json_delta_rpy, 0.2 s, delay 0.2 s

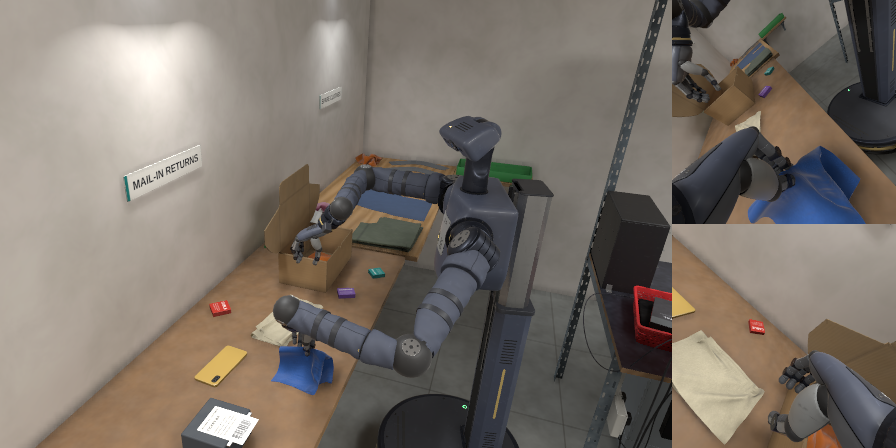R 547 -29 973, 2 0 -100, 99 -13 2, 40, tips 15 19 124, 21 75 125, 4 74 125, -12 75 121, -27 76 110. L 484 291 869, 0 -2 -100, 19 98 -2, 0, tips 15 -37 125, 22 -51 126, 3 -52 126, -13 -47 122, -28 -49 109. Base. Camera 305 1367 1742, 10 -91 -41, -99 -12 3

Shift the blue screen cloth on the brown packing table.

{"left": {"position": {"x": -2.5, "y": -10.8, "z": -6.3}}}
